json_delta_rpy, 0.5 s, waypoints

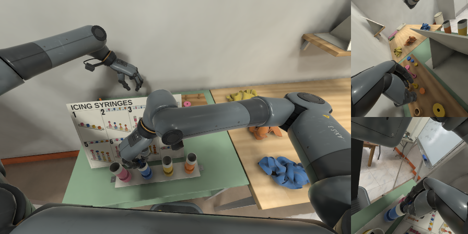R 270 129 176, 0 0 -100, -50 86 0, 3, tips 17 37 124, 24 58 125, 6 55 125, -13 41 60. L 607 234 202, 0 0 -100, -12 99 0, 23, tips 17 -27 123, 25 -66 124, 6 -67 125, -13 -40 66. Base. Camera 125 4 606, 61 3 -79, 5 -100 0

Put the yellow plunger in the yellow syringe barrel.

{"right": {"position": {"x": 3.4, "y": -5.1, "z": 28.5}, "rotation": {"roll": 0.0, "pitch": 0.2, "yaw": 0.0}, "grip": 0.24, "thumb": {"thumb_x": 0.0, "thumb_y": -9.5, "thumb_z": 0.0}, "index": {"index_x": 0.9, "index_y": 8.9, "index_z": -0.1}, "middle": {"middle_x": 0.0, "middle_y": 11.2, "middle_z": -0.1}, "ring": {"ring_x": 0.0, "ring_y": -1.0, "ring_z": 4.6}}, "left": {"position": {"x": 44.8, "y": -76.8, "z": -30.2}, "rotation": {"roll": 0.0, "pitch": -0.3, "yaw": -5.4}, "grip": 0.23, "thumb": {"thumb_x": 0.0, "thumb_y": 0.4, "thumb_z": -0.1}, "index": {"index_x": 0.0, "index_y": -1.1, "index_z": 0.3}, "middle": {"middle_x": 0.0, "middle_y": 0.5, "middle_z": -0.2}, "ring": {"ring_x": 0.0, "ring_y": 0.0, "ring_z": 0.8}}, "base": {"forward": 0.1, "left": 0.0, "turn_left": 0.0}}
